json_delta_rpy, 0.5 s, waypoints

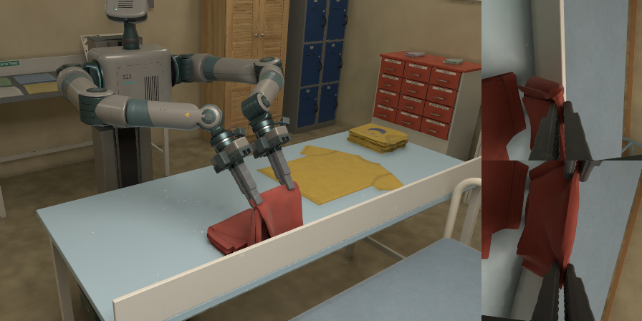R 917 -29 199, 64 16 -75, 75 12 65, 7. L 895 106 197, 65 0 -76, 75 12 65, 7. Base. Camera 1773 -709 779, -74 54 -39, 58 81 3

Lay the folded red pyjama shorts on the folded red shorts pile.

{"right": {"position": {"x": -124.9, "y": -21.8, "z": -87.0}, "rotation": {"roll": 0.7, "pitch": -5.3, "yaw": 0.1}, "grip": 0.05}, "left": {"position": {"x": -124.6, "y": -21.0, "z": -86.9}, "rotation": {"roll": 0.8, "pitch": -5.4, "yaw": 0.0}, "grip": 0.05}, "base": {"forward": 0.0, "left": 0.1, "turn_left": 0.0}}
